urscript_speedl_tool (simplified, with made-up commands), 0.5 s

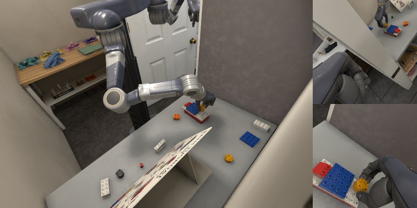R 170 564 556, 0 100 0, 79 0 62, 23, tips 14 28 124, 23 66 126, 6 65 125, -10 43 56, -22 42 51. L 202 302 1046, 1 100 0, -33 0 95, 0, tips 21 -44 80, 17 -48 125, 6 -43 75, -10 -41 66, -23 -38 59. Base. Camera 651, -9 67 73, 99 13 0

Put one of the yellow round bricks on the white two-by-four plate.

right: speedl(in_tool([-0.003, -0.006, 0.054, 0.00, 0.03, 0.08]), a=5)
right: rq_move(234)
right: set_thumb([0.000, 0.000, 0.000])
right: set_index([0.000, 0.000, 0.000])
right: set_middle([0.000, 0.000, 0.000])
right: set_ring([0.000, 0.000, 0.000])
right: set_little([0.000, 0.000, 0.000])
left: speedl(in_tool([0.000, 0.000, 0.000, 0.00, 0.00, 0.00]), a=5)
left: rq_move(255)
left: set_thumb([0.000, 0.000, 0.000])
left: set_index([0.000, 0.000, 0.000])
left: set_middle([0.000, 0.000, 0.000])
left: set_ring([0.000, 0.000, 0.000])
left: set_little([0.000, 0.000, 0.000])
set_base([0.000, 0.000, 0.000])
